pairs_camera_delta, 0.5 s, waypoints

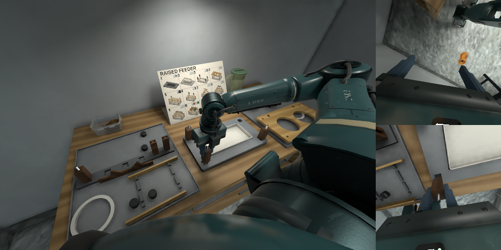R 72 101 529, 1 75 66, 90 -29 32, 27. L -453 291 60, -1 74 67, 71 47 -52, 110. Base. Head -35 42. Camera 539, 0 -74 -67

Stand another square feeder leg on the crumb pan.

R: position x=-1 y=+5 z=+11 rotation rx=-0.5 ry=+0.3 rz=-0.3 grip=-27 | L: position x=+0 y=+0 z=+0 | base forward=+0 left=+0 turn_left=+0.0
